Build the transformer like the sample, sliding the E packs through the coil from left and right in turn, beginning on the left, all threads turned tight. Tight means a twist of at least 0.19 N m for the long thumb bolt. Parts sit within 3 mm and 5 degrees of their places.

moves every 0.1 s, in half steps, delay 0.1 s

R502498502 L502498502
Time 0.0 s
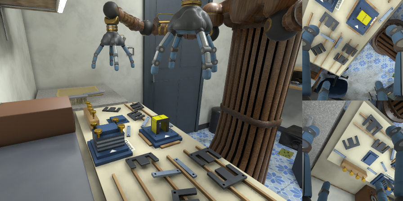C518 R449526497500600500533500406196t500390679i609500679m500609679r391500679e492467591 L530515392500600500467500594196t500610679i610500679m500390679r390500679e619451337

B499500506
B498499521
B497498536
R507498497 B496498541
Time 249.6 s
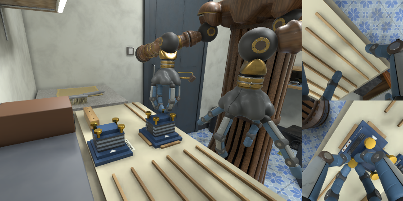C518 R517565428497599489402495479019t500481678i520498677m503519678r481502678e491513535 L565567359500600500587500549088t500554679i646500658m500446679r354500657e663468335

R502498502496590491500i481504489m495482489r518497489
R502498502498592491500m493482490r518494490e516536491
R502498502498590489500i482509490m490482490r518491490
R502498502497562493500i483512490m488483490r517487490
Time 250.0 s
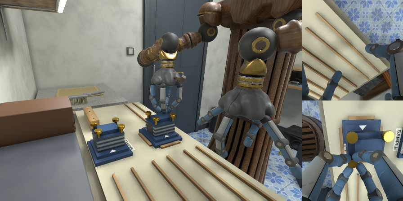C518 R517565427497599489411502545017t500481678i518493677m508518677r482508677e495521533 L565567359500600500587500549088t500554679i646500658m500446679r354500657e663468335

R501498504498526498500i484514490m485483490r518484489
Ri485515491m484484491r518481489
hold
R501498504500502500500t501513492i485517491m483484490r518480489
R501498504498516498500e500500498
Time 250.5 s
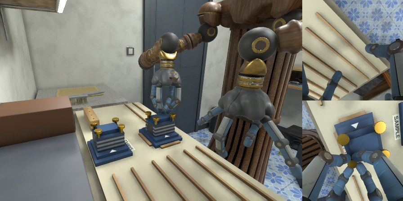C518 R517565427497599489416503555017t500481678i517493676m507518677r482508677e495522533 L565567359500600500587500549088t500554679i646500658m500446679r354500657e663468335

R501498504499536496500t501513492i485518491m482484490
R503498505498534498500
hold
hold
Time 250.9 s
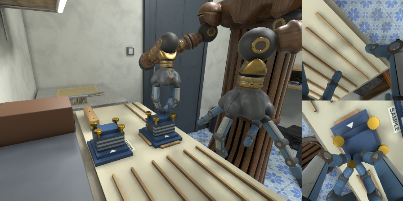C518 R517565428496599489428505569019t500479678i518506677m499517677r483507677e496524533 L565567359500600500587500549088t500554679i646500658m500446679r354500657e663468335

R504498501t501516492i489496494m496488493r516483490
Rt501515492i496495498m502492496r516495491
R502498498500498500500t500507497i499496500m503498499r507497496
R502498498500494500500t500499500i501500501m502501501r500502500
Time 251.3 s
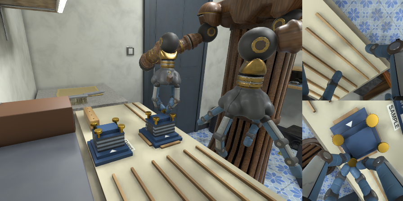C518 R517565428496599489429505570015t500479678i512514673m490514674r483499677e496524533 L565567359500600500587500549088t500554679i646500658m500446679r354500657e663468335

R500496500498492500500t500498500i502499500m501502500r499502500
R500494500498490502500t500498499i502499500m502502500r499501499
R502494500501464504500t500498500i503498501m502502500r499500500e490478498
R502496500502426509500t500498500i503499501m502502500r499500499
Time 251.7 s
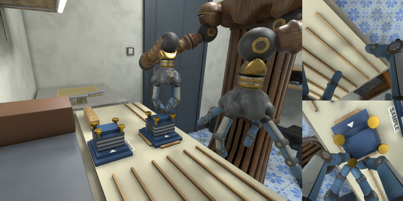C518 R517564428497599489423505564021t500477678i513515673m490517675r479500678e495522533 L565567359500600500587500549088t500554679i646500658m500446679r354500657e663468335

R500496502502406511500t500499500e481456504
R501498504502402511500
R502496502502402511500e484458501
R502496502504402511500
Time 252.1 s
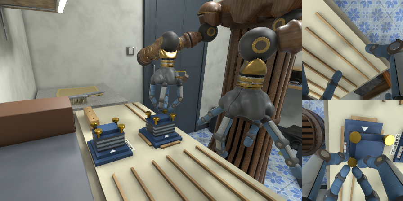C518 R517564428497599488400496499024t500475678i516514674m491519675r478500677e491513534 L565567359500600500587500549088t500554679i646500658m500446679r354500657e663468335

R500500502502420509500t500504501i503486505m509506503r501500502
R502504502501460504500t500509501i498486505r507500502
R501506504t500500499i504490503m506502502r499500500e498494500
R501504504500504500500t500502496i494496495m502493497r506500495
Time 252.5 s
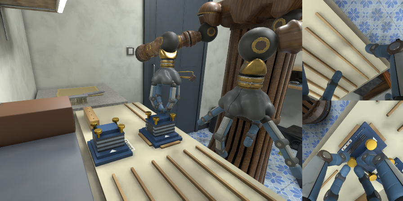C518 R517564428496599488411491454025t500479680i520503680m500524678r479501680e490509535 L565567359500600500587500549088t500554679i646500658m500446679r354500657e663468335

R499502504499524496500t500507494i485498489m500484492r514499490
R502500502498558491500t500511493i481497488m500481489r518500489
R501498504498582491500m500484491r517499490e513532494
R503498505498590491500i483501490m498485492
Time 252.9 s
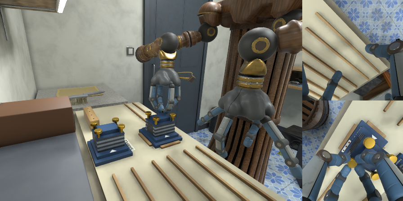C518 R517565427497599488402495482019t500480676i519499677m502519676r481503677e492514535 L565567359500600500587500549088t500554679i646500658m500446679r354500657e663468335

R503498505496592491500t500509495i483504490m495486492r516494491e516536493
R501498504496592489500i483508490m492486492r515491491
R501496504498574491500i483511490m489486492r514487491
R503496505499538496500i485512491m487488493r514483492e507512493
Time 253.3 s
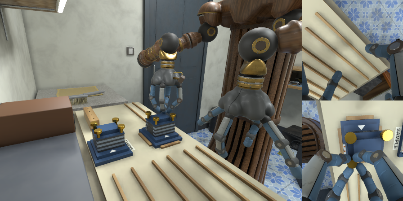C518 R517565427497599488412503547018t500480676i518495676m507517675r482509675e495522534 L565567359500600500587500549088t500554679i646500658m500446679r354500657e663468335

Rt500510495i485514491m487488493r514481492
Ri485515491r514479492
Ri485509491
R506498503500512500500t501512493i488500493m492489493
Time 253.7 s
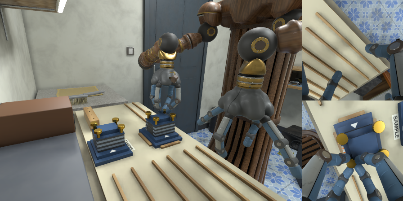C518 R517565428497599488416504555019t500478677i516509675m499517675r482504676e495522534 L565567359500600500587500549088t500554679i646500658m500446679r354500657e663468335

R506500501499530496500t500514492i493493496m498490494
R506500499499534496500i495491498m503492496
R504500499498520498500i493490497r514490491
hold
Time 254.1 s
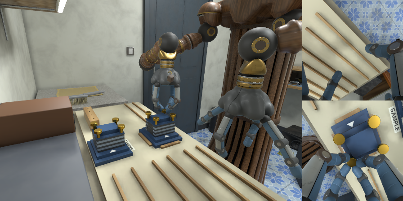C518 R517565428497599489428505569018t500478677i516510674m497516675r482497676e497525533 L565567359500600500587500549088t500554679i646500658m500446679r354500657e663468335

R502500498500502500500i491488496r513499492
Rt500514492i491486496m501491495r512503494
Rt500508496i495496498m501495498r507502497
R502498498498496500500t500501500i499500500m500499500r501499500
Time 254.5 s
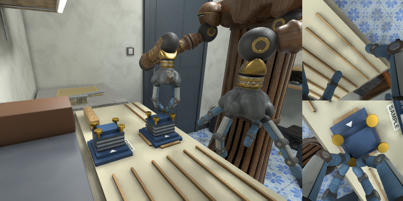C518 R517565428496599489428505570019t500478677i516510675m497516675r483493675e497524533 L565567359500600500587500549088t500554679i646500658m500446679r354500657e663468335

R502498498498492500500t500499500i501500500m500501500r499499500
R502496498500492500500t500499500
R502490500502476502500e489474496
R502478500503438507500e481454494
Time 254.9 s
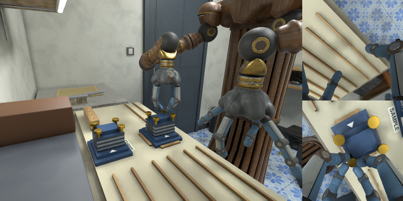C518 R517564428497599489424505565023t500477678i517511675m495519676r480492676e495522533 L565567359500600500587500549088t500554679i646500658m500446679r354500657e663468335

R498470498505410507500r501500499e478442488
R496474489507404507500i503498501m501501500r499502500e482444478
R492480480507406507500t500499501i506494503m502504502r496505502e487448471
R489486473505406507500t500498501i507493503m503506503r495506503e492452468
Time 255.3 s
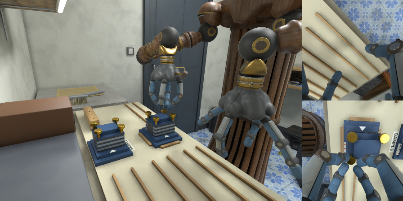C518 R517559426497600491400498505022t500477678i518509675m497518675r481493676e491510529 L565567359500600500587500549088t500554679i646500658m500446679r354500657e663468335

R488490469505408505500i506494503m502506503r495505503e497458465
R488494469505410505500i504496502e499460465
R488496469505412505500t500499500m501502501r498502501e501464465
R487496471504412503500e502468466
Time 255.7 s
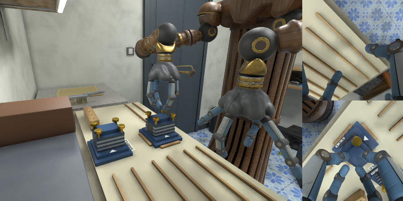C518 R514558418498600494421495439030t500475679i525501679m499525679r476499679e491501522 L565567359500600500587500549088t500554679i646500658m500446679r354500657e663468335

R489498473504412503500i501499500r499501500e504472466
R489498473504414503500m500501500e504466468
R491498474504414503500e502446466
R488498475502412502500e504454466
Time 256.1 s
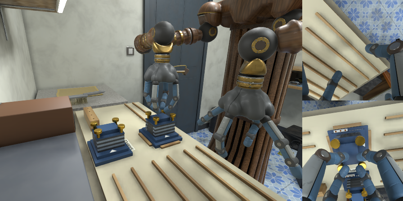C518 R511558412500600497476497403031t500474679i526500679m500525679r475500679e491491515 L565567359500600500587500549088t500554679i646500658m500446679r354500657e663468335

R492500480502412500500e508476471
R493502484502414500500e509488473
R494504487502412500500e509490473
R496506489502412500500
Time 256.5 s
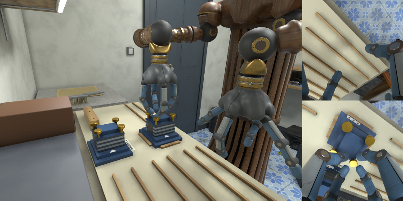C518 R509558407500600500542499409032t500474679i526500679m500526679r475500679e493487510 L565567359500600500587500549088t500554679i646500658m500446679r354500657e663468335

R494504489502412500500
R498502491502412498500e511496476
R499506496502410498500e510496480
R500506500503410496500
